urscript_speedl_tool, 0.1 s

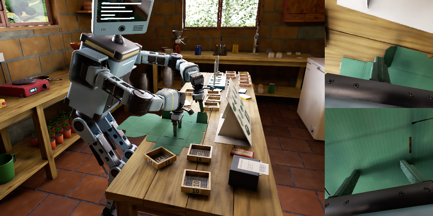R 80 631 1238, 0 100 0, -29 0 -96, 100. L 250 571 1407, 20 98 -4, -28 1 -96, 0. Base. Camera 1406, -1 37 93, 100 2 0

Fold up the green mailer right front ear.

speedl(in_tool([0.000, 0.000, 0.000, 0.00, 0.00, 0.00]), a=5) # right
rq_move(23) # right
speedl(in_tool([0.003, 0.146, 0.044, 0.01, -0.46, -0.01]), a=5) # left
rq_move(255) # left
set_base([0.000, 0.000, 0.00])
